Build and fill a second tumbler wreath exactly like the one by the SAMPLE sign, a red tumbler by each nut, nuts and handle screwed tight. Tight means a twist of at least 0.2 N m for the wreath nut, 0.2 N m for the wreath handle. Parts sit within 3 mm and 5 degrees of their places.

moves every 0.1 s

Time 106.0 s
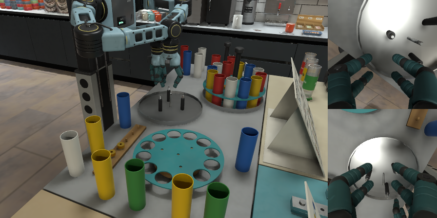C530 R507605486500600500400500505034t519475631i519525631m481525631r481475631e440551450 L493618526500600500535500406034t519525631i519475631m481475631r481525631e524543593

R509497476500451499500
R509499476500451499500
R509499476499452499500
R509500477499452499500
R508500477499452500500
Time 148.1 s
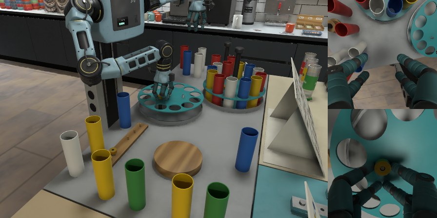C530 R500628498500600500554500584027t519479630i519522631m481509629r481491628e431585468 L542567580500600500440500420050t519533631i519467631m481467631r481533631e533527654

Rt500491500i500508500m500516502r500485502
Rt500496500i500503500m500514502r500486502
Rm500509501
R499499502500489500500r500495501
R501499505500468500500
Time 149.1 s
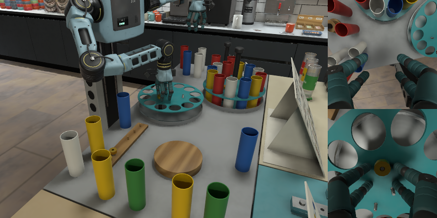C530 R501628502500600500471500596038t519473631i519527631m481526631r481474631e434580464 L542567580500600500440500420050t519533631i519467631m481467631r481533631e533527654

R493499509500432500500
R491500508500432500500
R490500506500432500500
R489500505500432500500
R488499502500431500500
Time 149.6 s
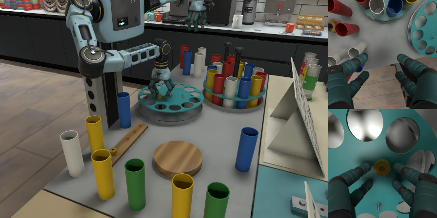C530 R497628505500600500402500519038t519473631i519527631m481526631r481474631e436574461 L542567580500600500440500420050t519533631i519467631m481467631r481533631e533527654

R488499500500432500500
R488499498500432500500
R489500496500432500500
R489499494500431500500
R491499492500431500500
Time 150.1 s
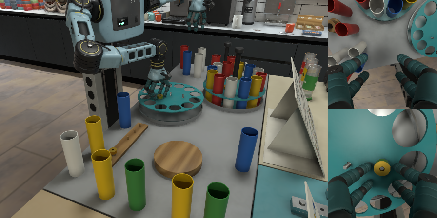C530 R493628504500600500430500429038t519473631i519527631m481526631r481474631e434568456 L542567580500600500440500420050t519533631i519467631m481467631r481533631e533527654

R492499491501432500500
R495500490500432500500
R497500490500432500500
R499500490500432500500
R501500490500432500500
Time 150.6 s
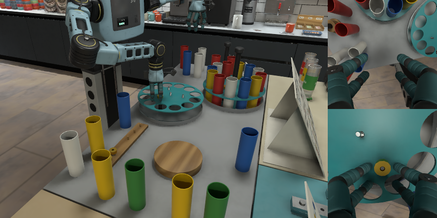C530 R492628500500600500520500402038t519473631i519527631m481526631r481474631e433562453 L542567580500600500440500420050t519533631i519467631m481467631r481533631e533527654

R502499490500432500500
R505499490500431499500
R506499492500431500500
R508499494500432500500
R509500496500432500500
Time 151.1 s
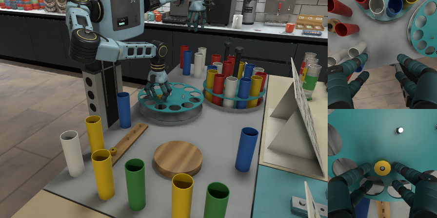C530 R494628497500600500588500453038t519473631i519527631m481526631r481474631e434557452 L542567580500600500440500420050t519533631i519467631m481467631r481533631e533527654

R509500498500432500500
R508500499500443499500
R504499500500464500500
hold
hold
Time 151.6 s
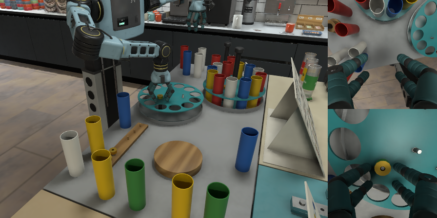C530 R497628496500600500598500521038t519473631i519527631m481526631r481474631e437555452 L542567580500600500440500420050t519533631i519467631m481467631r481533631e533527654

hold
hold
Rt500505500i500495500m500495500r500506500
Rt500511500i500489500m500489500r500511500
Rt500511500i500489500
Rt500506498i500490497m500490497r500511497
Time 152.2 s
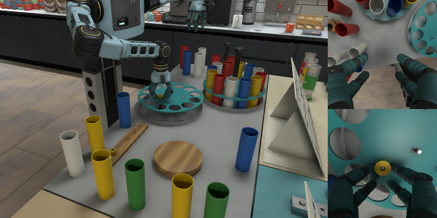C530 R497628496500600500598500521023t519481631i519520631m481518631r481482631e437555452 L542567580500600500440500420050t519533631i519467631m481467631r481533631e533527654

Rt500514494i500476489m500478490r500523489
Rt500523488i500463478m500468480r500533479
R498499500500503500500m500473483r500526483
R495499500500521500500t500524489i500463479m500477486r500522486
R492499500500543500500t500523489m500478486r500521487
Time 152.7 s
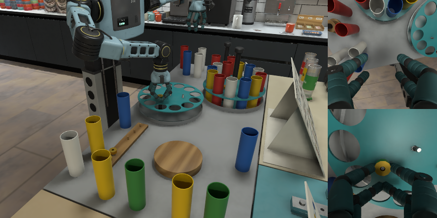C530 R497628496500600500599500510019t519483629i519518630m481505626r481495625e437555452 L542567580500600500440500420050t519533631i519467631m481467631r481533631e533527654

R490499501500559500500
R489499503500566500500t500522490i500464480m500479487r500521487
R489499505500568500500
R490499507500569500500i500465481m500480488r500520488
R492499508501569500500i500466481
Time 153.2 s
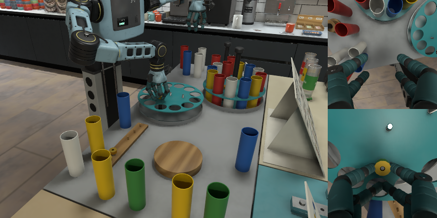C530 R493628497500600500574500433019t519483630i519518630m481505626r481495626e433559452 L542567580500600500440500420050t519533631i519467631m481467631r481533631e533527654

R494499510501569500500t500521491i500466482m500481488r500519488
R496499510500568500500i500467482
R498499511500568500500t500520491i500468483m500482489r500518489
R499499511500568500500
R502499510500569500500t500520492i500469484r500517490
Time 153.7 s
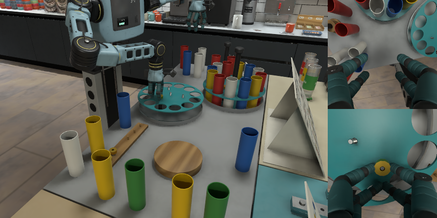C530 R492628502500600500476500403020t519482630i519518630m481505626r481495626e433564454 L542567580500600500440500420050t519533631i519467631m481467631r481533631e533527654

R504499509500569500500m500483490
R505499508500569500500
R507500507500568500500
R508500505500568500500t500520492i500470485r500516491
R509499503500568500500
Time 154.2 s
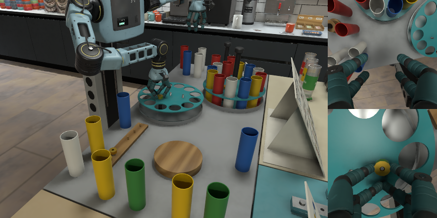C530 R495628505499600500406500466020t518482630i519518630m481505626r481495626e434570458 L542567580500600500440500420050t519533631i519467631m481467631r481533631e533527654

R509499501500569500500t500519492i500471485m500484491r500515491
R509500499500569500500
R509500497500569500500i500471486m500485492r500515492
R508500495500568500500t500518493
R507500493500568500500i500472486
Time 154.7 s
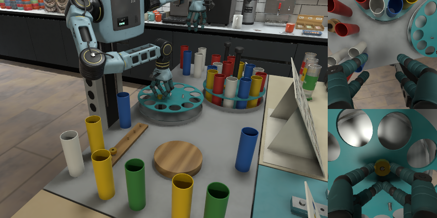C530 R499628504500600501420499560020t518482630i519518631m481506627r481495627e435576462 L542567580500600500440500420050t519533631i519467631m481467631r481533631e533527654

R505499492500568500500r500514492
R504499490500569500500
R502499490499569500500
R500500489500568500500t501517493i500473487m500486492
R498500489500568500500
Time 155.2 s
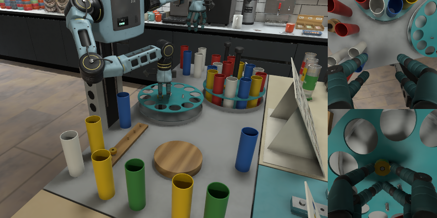C530 R501628501500600500496500600020t518482630i519518631m481506627r481495627e433582466 L542567580500600500440500420050t519533631i519467631m481467631r481533631e533527654

R496500490500565500500
R496500493500547501500
hold
R498499499500509500500
hold
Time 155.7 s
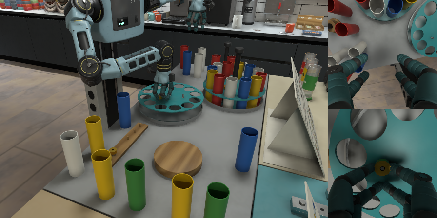C530 R500628498500600501554500584020t519482630i519518631m481506627r481495627e431585468 L542567580500600500440500420050t519533631i519467631m481467631r481533631e533527654

Rr500513492
hold
Rt500509497i500486495m500493497r500507497
Rt499500500i500501500m500501500r500500501
Rt500498500i500502500m500502500r500498500
Rt500496500i500504500m500504500r500496500
Rt500492500i500507500m500512501r500487501
R499500500t500492501i500507500m500515503r500485503
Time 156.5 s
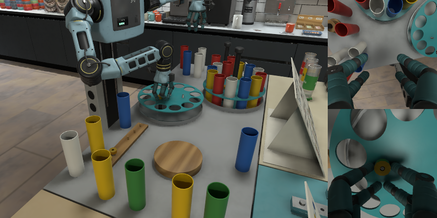C530 R500628498500600500554500584027t519479630i519522631m481509627r481491627e431585468 L542567580500600500440500420050t519533631i519467631m481467631r481533631e533527654

Rt500496501i500504500m500514503r500486503
Ri500501500m500509502r500491502
R499500502500488500500m500505501r500494501
R501500505500467500500m500503501
R502499508499447500500
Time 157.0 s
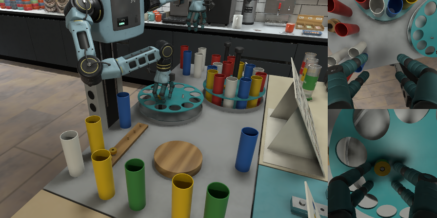C530 R500628499500600500543500590038t519473631i519527631m481525631r481475630e431585468 L542567580500600500440500420050t519533631i519467631m481467631r481533631e533527654

R501499510500436500500
R499499510500433499500m500501500
R497499510500432499500
R495499509500432499500
R493499509500432500500
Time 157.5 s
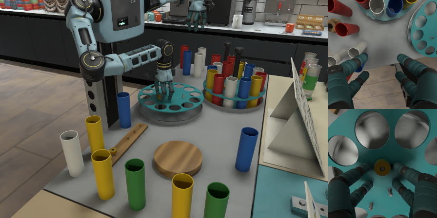C530 R500628503500600500452500588038t519473631i519527631m481526631r481474631e435579464 L542567580500600500440500420050t519533631i519467631m481467631r481533631e533527654

R491500508500432500500
R489500506500432500500
R489500504500432500500
R488499502500432500500
R488499500500432500500
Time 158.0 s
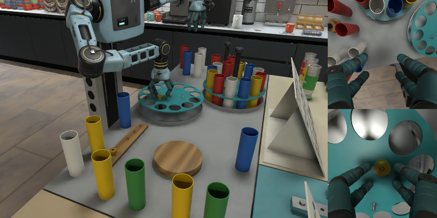C530 R497628505500600500400500510038t519473631i519527631m481527631r481474631e435573460 L542567580500600500440500420050t519533631i519467631m481467631r481533631e533527654

R488499499500432500500
R489500496500431500500
R490500494500431500500
R491500492500432500500
R492499491500432500500
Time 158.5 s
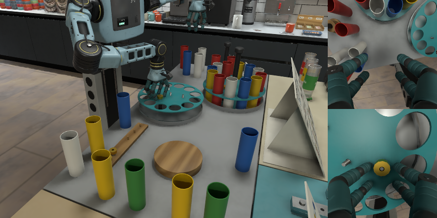C530 R493628504500600500437500422038t519473631i519527631m481527631r481474631e434567456 L542567580500600500440500420050t519533631i519467631m481467631r481533631e533527654

R494499491500432500500
R497499490500432500500
R499500490500432500500
R501500489500432500500
R503500489500431500500
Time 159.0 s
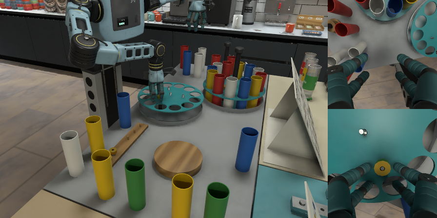C530 R492628499500600500529500404037t519473631i519527631m481527631r481474631e433561453 L542567580500600500440500420050t519533631i519467631m481467631r481533631e533527654

R505499491500431500500
R505499493500443500500
R503499496500464500500
hold
hold
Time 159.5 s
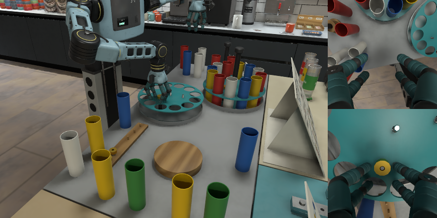C530 R494628497500600500584500445037t519473631i519527631m481527631r481474631e434558452 L542567580500600500440500420050t519533631i519467631m481467631r481533631e533527654

hold
hold
Rt500505500i500495500m500495500r500504501
hold
Rt500506500i500495500m500495500r500504500
Rt500506500i500495500m500495500r500505500
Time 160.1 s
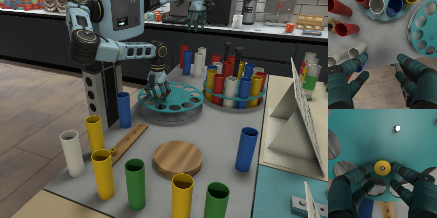C530 R494628497500600500585500447028t519478631i519522631m481522631r481477631e434558452 L542567580500600500440500420050t519533631i519467631m481467631r481533631e533527654

Rt500506500i500495500m500495500r500505500
Rt500503500i500495500m500495500r500505500
Rt500500499i500501500m500495500r500505500
Rm500495500r500505500
Ri500500499m500495500r500505500
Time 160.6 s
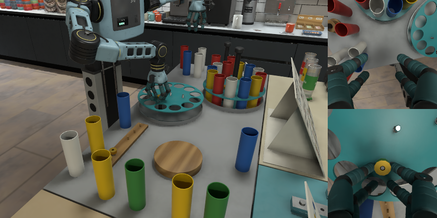C530 R494628497500600500585500447025t519480631i519521631m481515631r481484631e434558452 L542567580500600500440500420050t519533631i519467631m481467631r481533631e533527654

Rm500495500r500505500
Rm500495500r500505500
Rt499500500m500495500r500505500
Rm500495500r500505500
Rm500495500r500505500
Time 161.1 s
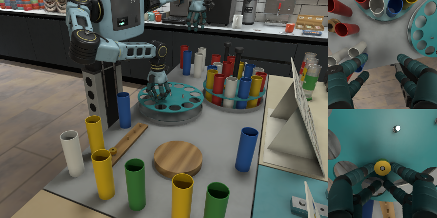C530 R494628497500600500585500447025t518480631i519521631m481508631r481491631e434558452 L542567580500600500440500420050t519533631i519467631m481467631r481533631e533527654

Rt500505499i500493498m500494497r500507497
Rt501516494i500476490m500479487r500522487
Rt501525488i500463480m500467475r500533475
Rt500527485i500461475m500465471r500536470
R499499501500504499500t500527486i500461476m500465472
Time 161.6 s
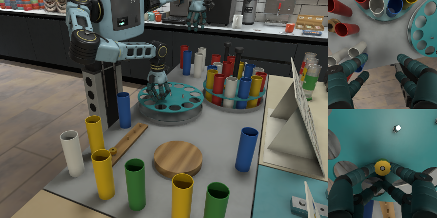C530 R494628497500600500585500447019t518483630i519518630m481505629r481495630e434558452 L542567580500600500440500420050t519533631i519467631m481467631r481533631e533527654

R497499503500523500500i500461475
R494499505501545500500r500535471
R493499508501562500500
R494499510500569500500
R496499511500571500500
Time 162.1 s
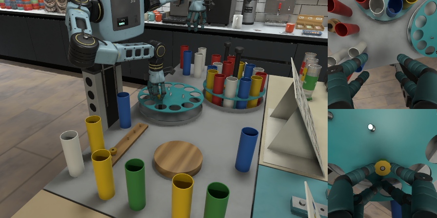C530 R492628499500600500531500405019t518483630i519518630m481505629r481495630e432561453 L542567580500600500440500420050t519533631i519467631m481467631r481533631e533527654

R499499511500571500500
R501499511500571500500
R503499510500571500500
R505499509500572500500
R507499508500572500500e505512507
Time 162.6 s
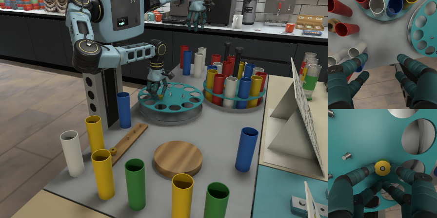C530 R493628504499600500435500424019t518483630i519518630m481505629r481495630e433567456 L542567580500600500440500420050t519533631i519467631m481467631r481533631e533527654

R508499506500572500500
R509499504500571500500
R509499502500571500500
R509499499500571499500
R509499497500571499500
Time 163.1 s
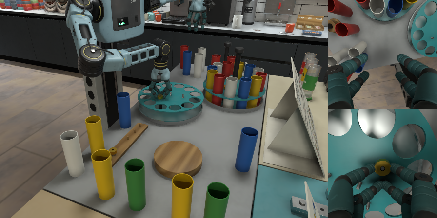C530 R497628506500600500401499516019t518483630i519518630m481505629r481495630e436573460 L542567580500600500440500420050t519533631i519467631m481467631r481533631e533527654

R508499495500571500500
R507499493500572500500
R506499492500572500500
R504499490499572500500
R502499490500568501500
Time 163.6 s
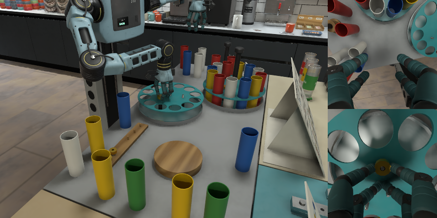C530 R501628502500600500462500592019t518483630i519518630m481505629r481495630e435578463 L542567580500600500440500420050t519533631i519467631m481467631r481533631e533527654

R500499493500549500500
R499499496500527500500
hold
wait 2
Rt501520491i500468483m500472480r500528480
Rt500507498i500488496m500490495r500511495
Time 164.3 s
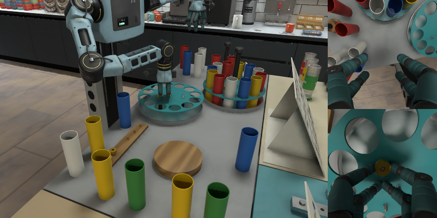C530 R501628501500600500493500600020t517483630i519519630m481505629r481495630e434581465 L542567580500600500440500420050t519533631i519467631m481467631r481533631e533527654

Rt500499500i500501500m500501500r500499500
Rt500497500i500503500m500503500r500497500
Rt501496500i500505500m500504500r500495500
Rt501489500i500511500m500518501r500482500
Rt502488501m500518501r500482501
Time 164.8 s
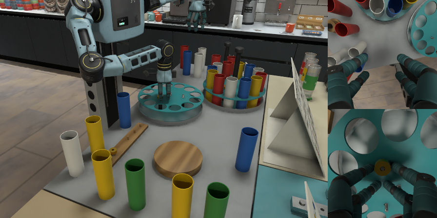C530 R501628501500600500494500600032t517476630i519525631m481512630r481488631e434581465 L542567580500600500440500420050t519533631i519467631m481467631r481533631e533527654

Rt501495500i500503500
Rt501502500i500498500m500508500r500493500
hold
R499497500r500498500
R499482500
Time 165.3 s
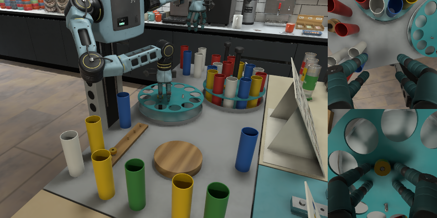C530 R501628501500600500494500600038t519473631i519527631m481527631r481474631e434581465 L542567580500600500440500420050t519533631i519467631m481467631r481533631e533527654

R497465497500501500500e506485491
R490450483500507500500e499468476
R481446466500515500500e486455466
R473453449500523500500e468454464
R467464439500528501500e456463471
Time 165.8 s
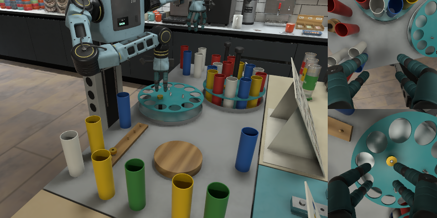C530 R497611492501600500507500600038t519473631i519527631m481527631r481473631e430569456 L542567580500600500440500420050t519533631i519467631m481467631r481533631e533527654

R463478432501532501500e446471479
R462489428500534501500
R461496426500536501500
R460499425500537501500
R460499425500538501500
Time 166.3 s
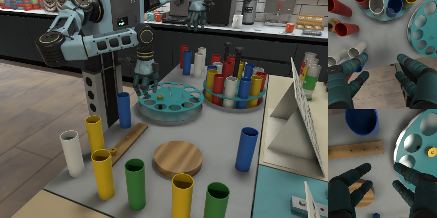C530 R483605463500600501552499585038t519473631i519527631m481527631r481473631e407558449 L542567580500600500440500420050t519533631i519467631m481467631r481533631e533527654

R460499425499538500500
R460498426499539500500
R460498426499539500500
R460499426499539501500
R461499426499539501500
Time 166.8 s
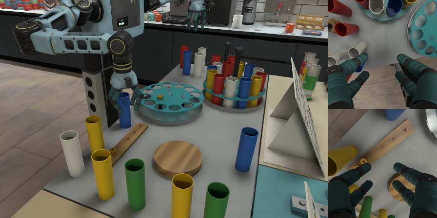C530 R467605432500600501590499544038t519473631i519527631m481527631r481473631e393549450 L542567580500600500440500420050t519533631i519467631m481467631r481533631e533527654

R461501427499540501500
R463504430499539500500
R469516444499531500500
R478529462499522500500
R488538480
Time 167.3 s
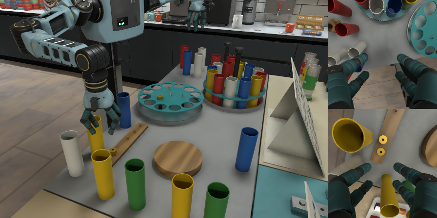C530 R454609405501600502600499496038t519473631i519527631m481527631r481473631e392549450 L541566579500600500440500420050t519533631i519467631m481467631r481533631e533527654

R495542493498505501500
R499543499
R501542502
R501535503
R500527503
